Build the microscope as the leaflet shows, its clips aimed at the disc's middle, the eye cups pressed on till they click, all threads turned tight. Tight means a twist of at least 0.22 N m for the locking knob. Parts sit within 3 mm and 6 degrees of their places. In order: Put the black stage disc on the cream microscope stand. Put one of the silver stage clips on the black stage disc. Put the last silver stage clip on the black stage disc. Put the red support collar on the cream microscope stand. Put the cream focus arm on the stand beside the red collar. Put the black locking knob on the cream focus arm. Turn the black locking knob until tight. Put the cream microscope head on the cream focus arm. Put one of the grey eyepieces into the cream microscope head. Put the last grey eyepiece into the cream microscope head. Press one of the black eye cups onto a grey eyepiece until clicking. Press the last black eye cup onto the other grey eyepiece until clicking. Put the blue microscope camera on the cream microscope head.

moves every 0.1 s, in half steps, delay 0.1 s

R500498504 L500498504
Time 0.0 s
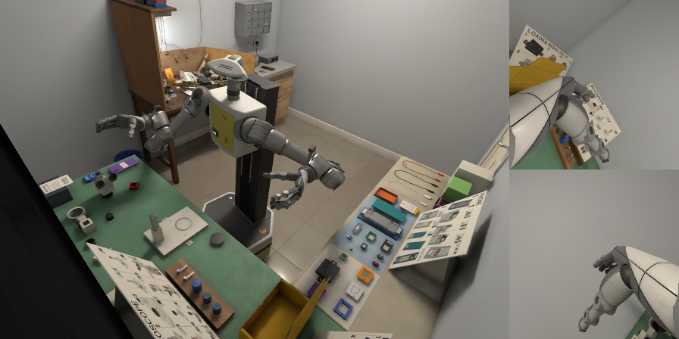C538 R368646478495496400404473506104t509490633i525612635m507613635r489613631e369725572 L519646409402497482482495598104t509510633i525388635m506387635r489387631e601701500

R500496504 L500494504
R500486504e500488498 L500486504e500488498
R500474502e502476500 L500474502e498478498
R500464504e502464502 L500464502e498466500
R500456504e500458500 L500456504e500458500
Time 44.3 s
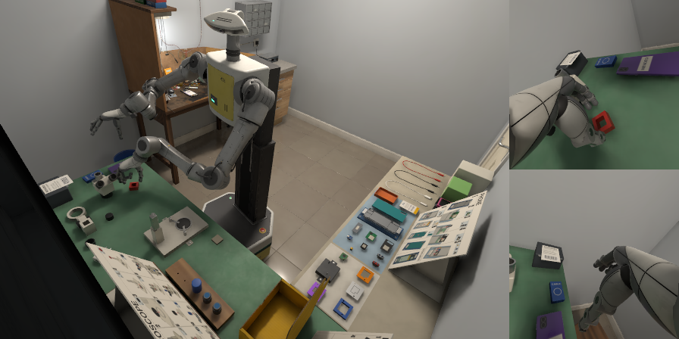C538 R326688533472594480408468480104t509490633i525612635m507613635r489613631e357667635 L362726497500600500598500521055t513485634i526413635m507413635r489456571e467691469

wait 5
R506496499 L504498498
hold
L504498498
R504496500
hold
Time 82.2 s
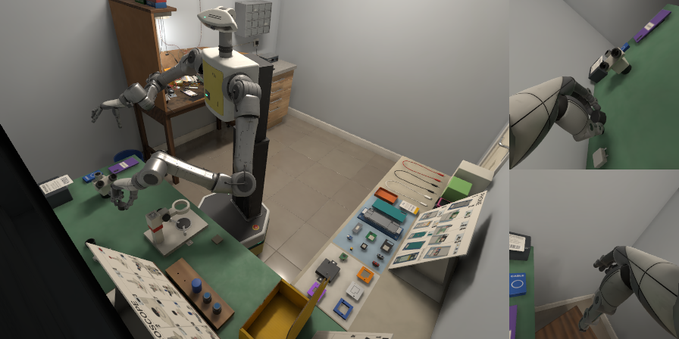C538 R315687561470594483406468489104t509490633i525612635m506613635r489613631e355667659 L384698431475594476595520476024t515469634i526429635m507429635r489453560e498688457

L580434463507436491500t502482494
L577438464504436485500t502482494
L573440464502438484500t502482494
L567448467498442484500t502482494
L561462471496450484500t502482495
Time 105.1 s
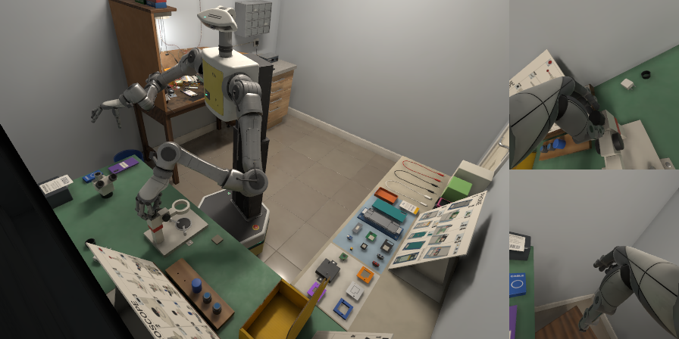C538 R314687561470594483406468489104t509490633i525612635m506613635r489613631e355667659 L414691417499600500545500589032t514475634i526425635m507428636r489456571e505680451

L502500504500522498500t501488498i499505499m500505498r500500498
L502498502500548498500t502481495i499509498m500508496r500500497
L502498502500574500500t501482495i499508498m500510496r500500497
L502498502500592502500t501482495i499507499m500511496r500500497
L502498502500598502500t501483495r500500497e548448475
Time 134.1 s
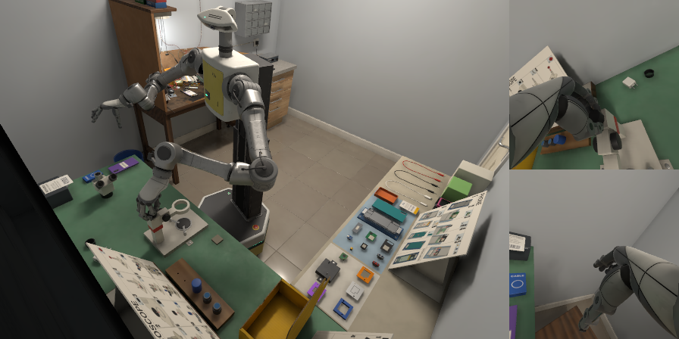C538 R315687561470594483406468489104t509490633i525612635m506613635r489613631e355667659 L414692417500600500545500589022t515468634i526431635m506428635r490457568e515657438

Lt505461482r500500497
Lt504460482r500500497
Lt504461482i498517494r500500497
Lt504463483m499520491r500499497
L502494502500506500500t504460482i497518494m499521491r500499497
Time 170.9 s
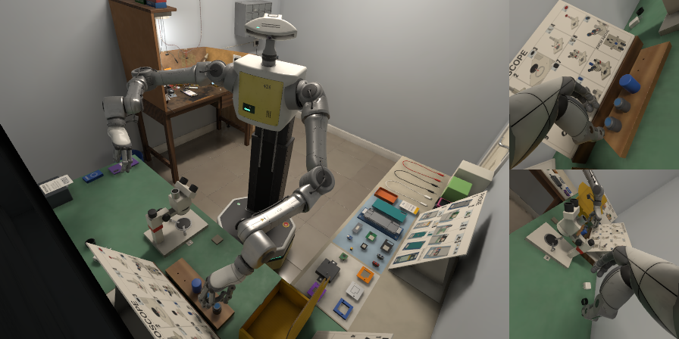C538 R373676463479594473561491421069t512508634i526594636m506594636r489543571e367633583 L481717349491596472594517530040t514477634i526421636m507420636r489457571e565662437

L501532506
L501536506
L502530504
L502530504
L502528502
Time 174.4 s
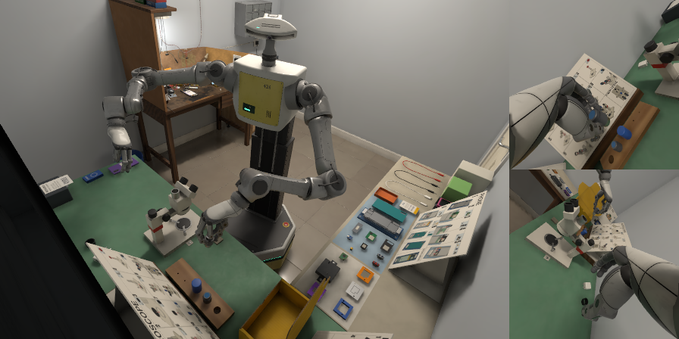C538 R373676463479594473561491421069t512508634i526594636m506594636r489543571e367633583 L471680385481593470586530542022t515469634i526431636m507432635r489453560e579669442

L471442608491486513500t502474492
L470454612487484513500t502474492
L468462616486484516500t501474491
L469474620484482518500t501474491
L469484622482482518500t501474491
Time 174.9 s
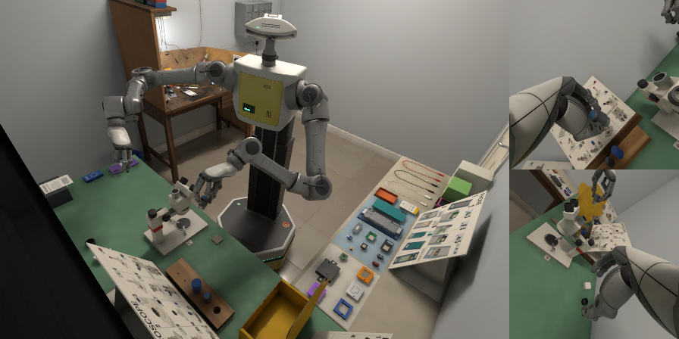C538 R373676464479594473561491421069t512508634i526594636m506594636r489543571e367633583 L463666414474586457573547549021t515469634i526431636m507432635r489453560e570681451

L467494624478482519500t501474491m500509497
L467500624476482521500t501474491i497516495e438558579
L467504624476482523500t501474491e444550580
L467506622478484522500t501474491m500509496e446542580
L466508612480486520500t501474491e452534576
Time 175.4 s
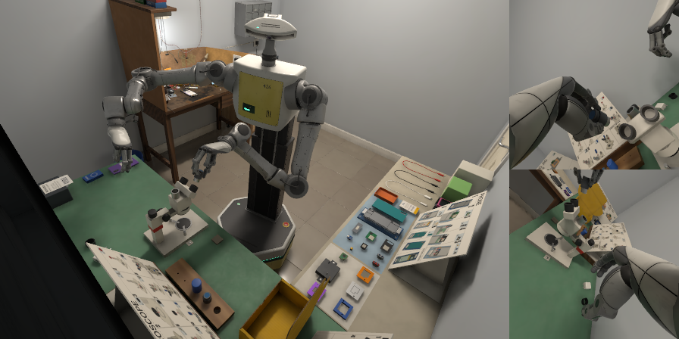C538 R373676464479594473561491421069t512508634i526594636m506594636r489543571e367633583 L454664449467567434551572548022t515469634i526431636m507432635r489453560e552700475

L468512598482488520500t501474491e461524563
L468522560486492516500t501474491
L468534522491496509500t501474491
L473536493t501474491
L480530484500500500500t501474491
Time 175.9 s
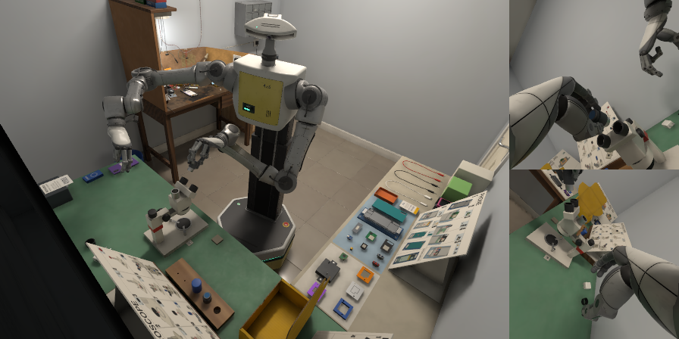C538 R373676463479594473561491421069t512508634i526594636m506594636r489543571e367633583 L445670462465555424538582542022t515469634i526431636m507432635r489453560e546703485

L491516489t501474491
L498504498t501474491
Lt501474491
Lt501474491
L502500500t501474491
Lt501474491m500509497
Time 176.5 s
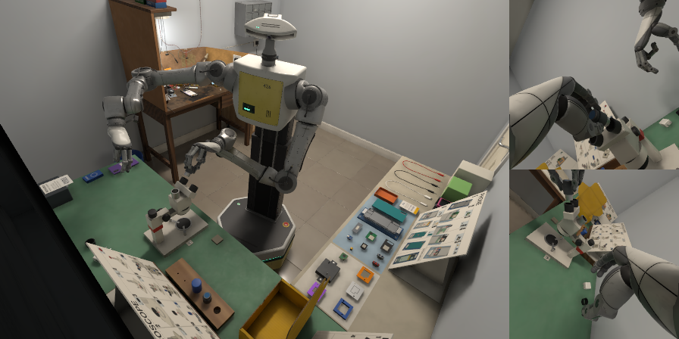C538 R373676464479594473561491421069t512508634i526594636m506594636r489543571e367633583 L444673460465555425538582543022t515469634i526431636m507432635r489453560e546703484

Lt501474491
Lt501474491
Lt500475491
L504500498506504501500t500475491
L503502494510508501500t500475492
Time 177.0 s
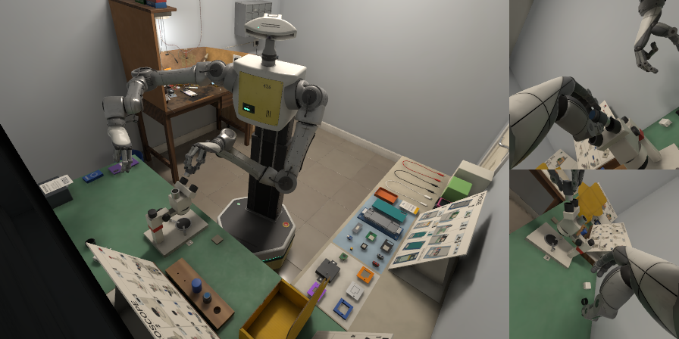C538 R373676464479594473561491421069t512508634i526594636m506594636r489543571e367633583 L443673460464556425538582543022t515469634i526431636m507432635r489453560e547703484

L501504494508506501500t500475492
L500506496t500475492
L500508496t500475492m499508497
L497508494t500475492i498515495
L497506494t500475492m500508497
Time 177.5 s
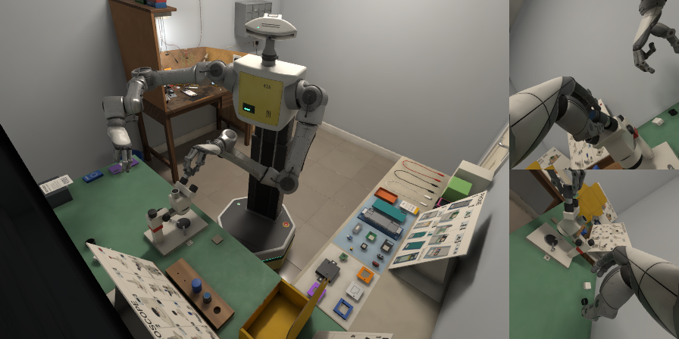C538 R373676464479594473561491421069t512508634i526594636m506594636r489543571e367633583 L443675458462559429539580546022t515469634i526431636m506432635r489453560e548703484

L498504496t500475492e499494490
L498506496t500476492
L498506496t500476492
L498506496t500476492
L500504496t500476492
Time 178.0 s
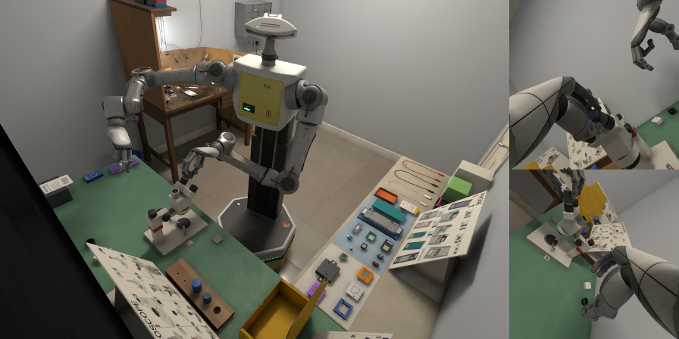C538 R373676463479594473561491421069t512508634i526594636m506594636r489543571e367633583 L441677457462559429539580546022t515469634i527431636m507432635r489453560e548703483

Lt500476492
L502500500t500476492
Lt500476492
Lt500476492
Lt500486496i498508497m500504498
Lt500499500i500501500m500501500
Lt500501500i500499500m500499500
hold
Lt500501500i500499500m500499500
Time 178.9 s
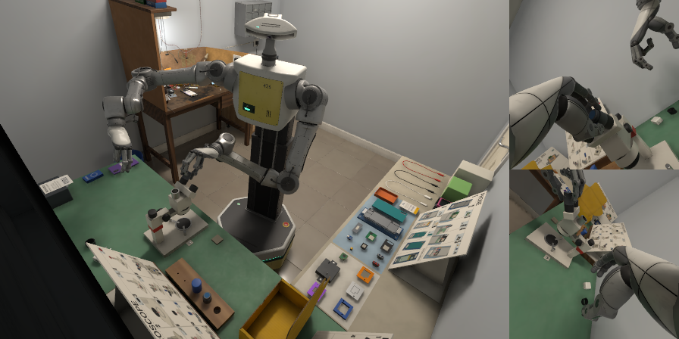C538 R373676463479594473561491421069t512508634i526594636m506594636r489543571e367633583 L441678456462559429539580546026t515472634i527429636m507430635r489453560e548703483

Lm500499500
Lt499504500i500496500m500496500
Lt499507499i499492499m500492499r500502505
Lt499505500i499494500m500493500r500503507
Lt500502500i499497500m500496500r500503507
Lt500499500r500501506
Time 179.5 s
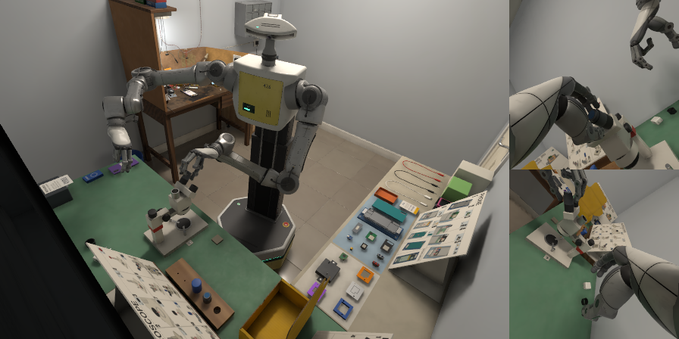C538 R373676464479594473561491421069t512508634i526594636m506594636r489543571e367633583 L441678456462559429539580546039t514478634i526422636m507422635r489456566e548703483

hold
Lr500500503
hold
hold
L513484511
L522468520502500500500t500501500i500499500m500499500
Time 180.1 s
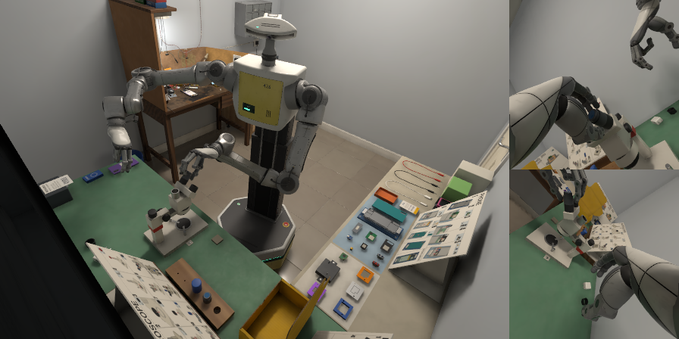C538 R373676463479594473561491421069t512508634i526594636m506594636r489543571e367633583 L441678456462559429539580546038t514476634i526422636m507422635r489456571e548703483

L531456507506502497500
L538450478513502495500e498492480
L537456434521502492500e502474445
L533466400527504489500e511452412
L532470384531504489500e511452420
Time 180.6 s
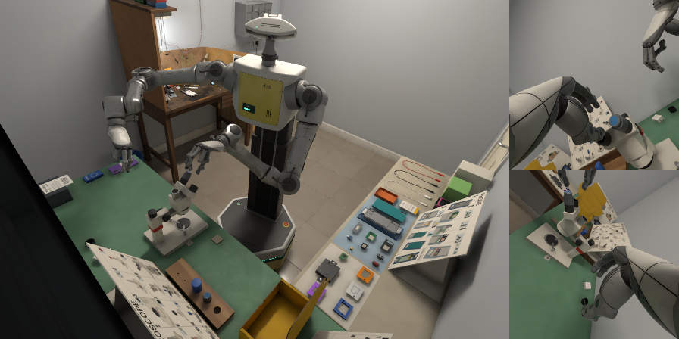C538 R373676464479594473561491421069t512508634i526594636m506594636r489543571e367633583 L449667449464570438544571554040t514477634i526421636m507421635r489456571e550698473

L533470382531504489500e507460439
L533478382529504487500
L533492382527504487500
L531512382525502487500
L532528384519500486500
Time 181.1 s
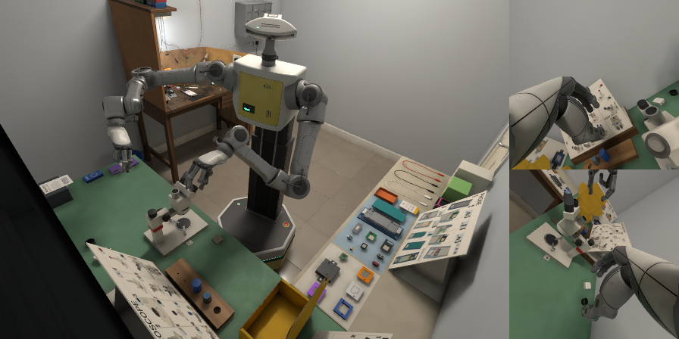C538 R373676464479594473561491421069t512508634i526594636m506594636r489543571e367633583 L457664417471588462555548568040t514477634i526421636m507421635r489456571e554687457

L531546392512500485500
L527564400508500485500
L525576411504500485500e524482481
L523582417502498484500
L523588419500498484500
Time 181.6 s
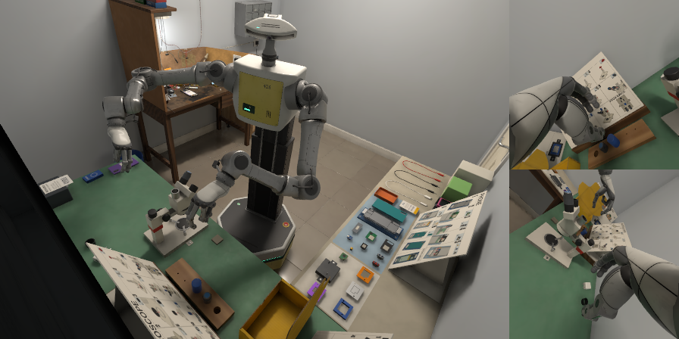C538 R373676464479594473561491421069t512508634i526594636m506594636r489543571e367633583 L463681391485595471562532572040t514477634i526421636m507421635r489456571e560681450

L523592419498498486500
L523592419498498486500
L524590421498500484500
L522584427498500486500
L521576435499498488500
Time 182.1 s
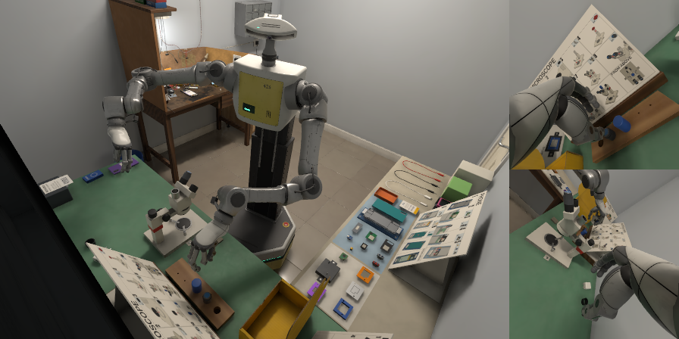C538 R373676463479594473561491421069t512508634i526594636m506594636r489543571e367633583 L468705369500596472565522573040t514477634i526421636m507421635r489456571e558678448

L517558450499498490500
L511538469499500494500
L508522483498500496500
L507510493
L506504497
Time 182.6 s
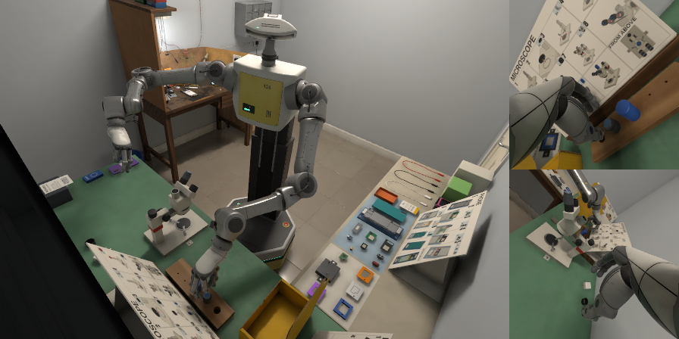C538 R373676463479594473561491421069t512508634i526594636m506594636r489543571e367633583 L471716359507596472566517573040t514477634i526421636m507421635r489456571e553676447

hold
hold
hold
hold
L502516502
L500532502
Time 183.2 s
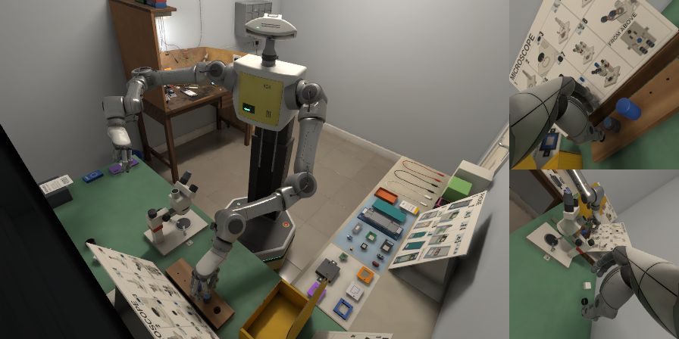C538 R373676464479594473561491421069t512508634i526594636m506594636r489543571e367633583 L471717358507596471566518573040t514477634i526421636m507421635r489456571e553676447

L500538502
L500534502
L502530502
L504524502
L504516502
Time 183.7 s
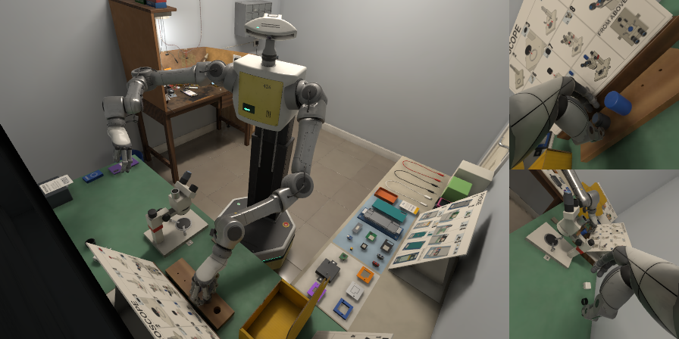C538 R373676463479594473561491421069t512508634i526594636m506594636r489543571e367633583 L471727358507596471566517573040t514477634i526421636m507421635r489456571e550678450

hold
hold
Lt500498500i500503499m500502500
Lt501495500i500507499m500505500
Lt501492500i500510500m500508500
Lt502490500i500510500m500510500
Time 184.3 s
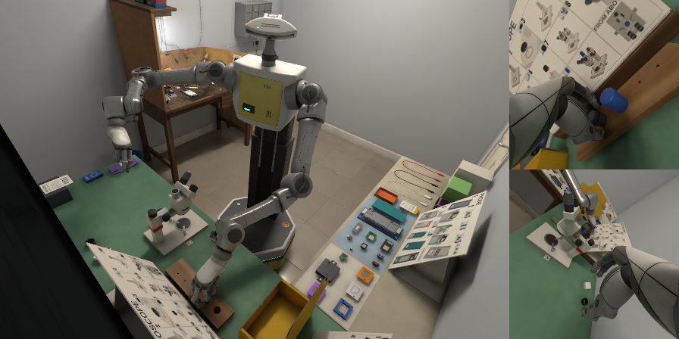C538 R373676464479594473561491421069t512508634i526594636m506594636r489543571e367633583 L471729358507596471566517573035t514475634i526424635m507423635r489456571e550679450

Lt500498500i499500500m500502500
Lt501490497i499502498m499503498r500500498
Lt502481494i498506497m499507496r500500497
Lt502480493i499509497m499508496r500500497
Lt501484495i499507498m500506497r500500497
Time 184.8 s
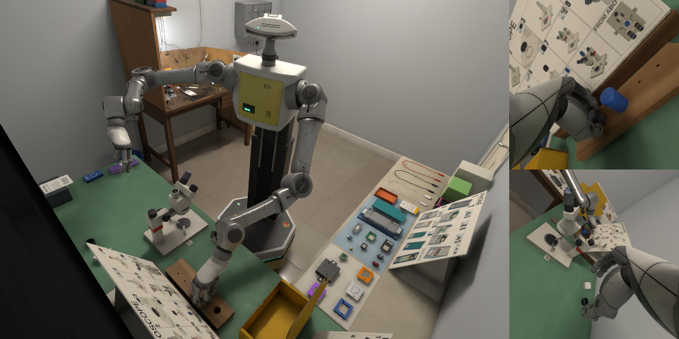C538 R373676463479594473561491421069t512508634i526594636m506594636r489543571e367633583 L471729358507596471566517573023t515469633i525430635m506430634r489456569e550679450

Lt501483495i499508498m500507497r500500497
Lt501480494i498509497m500508497r500500497
Lt501479493i498510497m500509497r500500497
Lt501477493i498511497m500510497r500499497
L502492500t501477493r500499497
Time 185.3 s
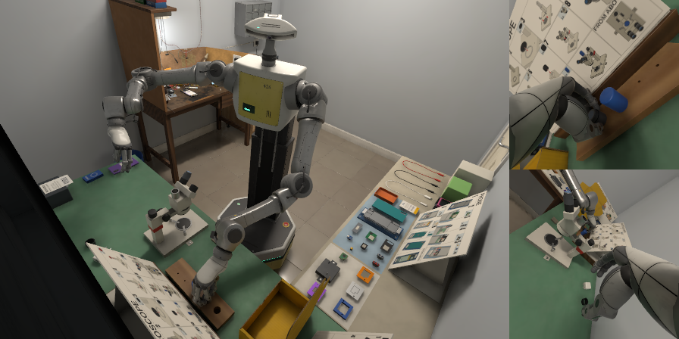C538 R373676463479594473561491421069t512508634i526594636m506594636r489543571e367633583 L471729358507596471566517573023t515469633i525430634m507430634r489456564e550679450

L502476502t501477492i499511497
L502454502t501477492r500499498e508482483
L502432500t501477492
L504414500t501477493r500499499
L502396502t501477493r500499499
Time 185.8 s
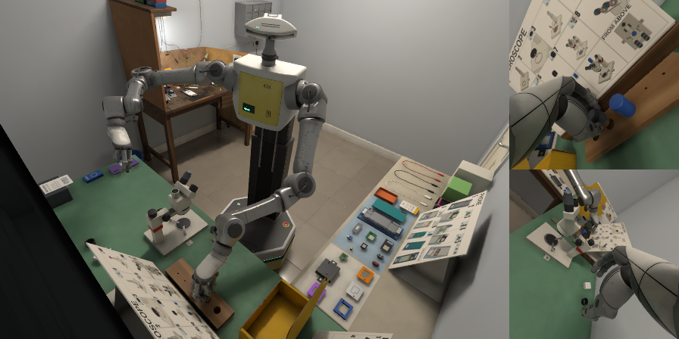C538 R373676463479594473561491421069t512508634i526594636m506594636r489543571e367633583 L471718358507595471566518573022t515469633i526430635m507430635r489454561e554675446

L502382502t500477493
L502376502t500477493
L503374506t500477492
L502374518498498502500t500477492
L500382538494496505500t500477492e506470481
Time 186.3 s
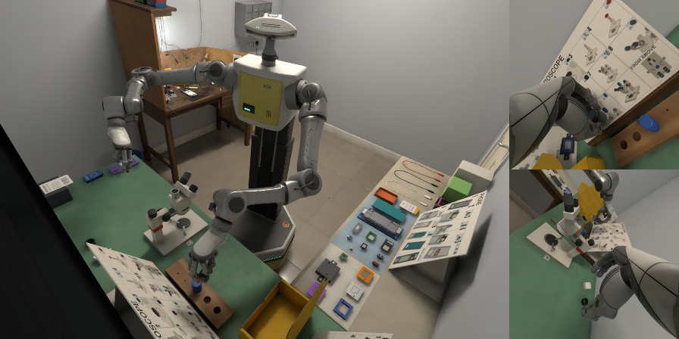C538 R373676463479594473561491421069t512508634i526594636m506594636r489543571e367633583 L471686359506595470566518573022t515469634i526430635m507430635r489454560e556665439

L497400565491494509500t500477492
L494422591487494511500t500477492
L492452612484492516500t500477492
L489474622480490518500t500477492
L490492626480490518500t500477492
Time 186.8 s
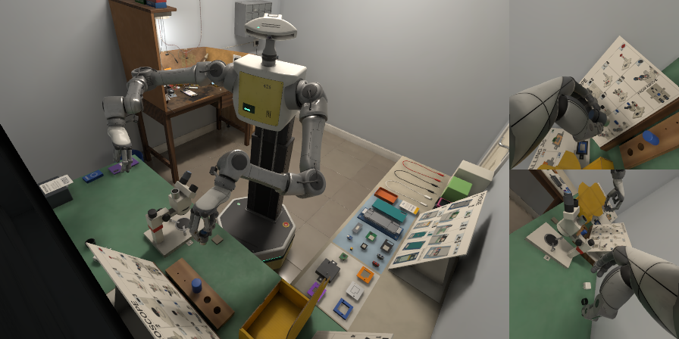C538 R373676464479594473561491421069t512508634i526594636m506594636r489543571e367633583 L469665381497591459558535573022t515469634i526430635m507430635r489454560e559673444

L490500626482490520500t500477492
L490504626482490520500t500477492e486560556
L488504628482490520500t499477492e482556556
L488504628482490522500t499477492e476554561
L488504628482490522500t499477492e473552563
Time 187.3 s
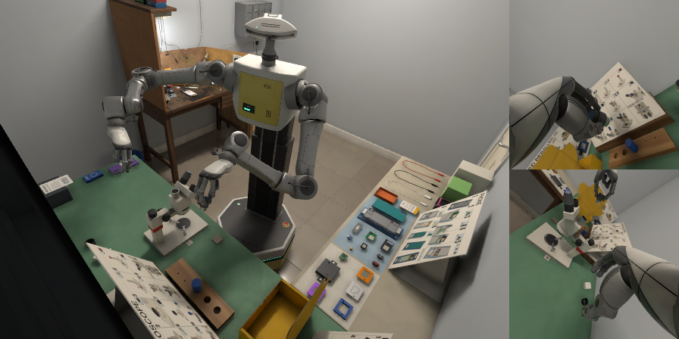C538 R373676464479594473561491421069t512508634i526594636m506594636r489543571e367633583 L465664414484580442542558569022t515469634i526430635m507430635r489454560e556689460

L488504628482492522500t499477492e473546565
L490504626482492522500t499477492e473542565
L488504616484494522500t499477492e472534561
L487508600488494519500t499477492e476528553
L481522564491496513500t499477492
